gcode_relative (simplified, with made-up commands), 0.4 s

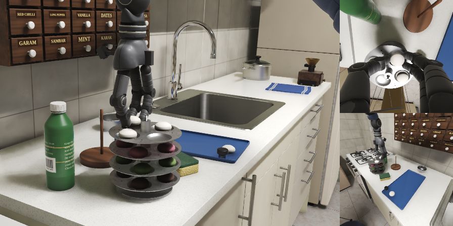R 655 -248 1069, 0 0 -100, -31 -95 0, 30, tips 0 -27 176, 15 26 178, -15 26 178. Camera 501 608 1307, 7 -96 -25, -100 -9 4

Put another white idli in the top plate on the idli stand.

G91 G1 X-0.7 Y1.2 Z-0.9 A0.0 B0.0 C0.0 S15.4
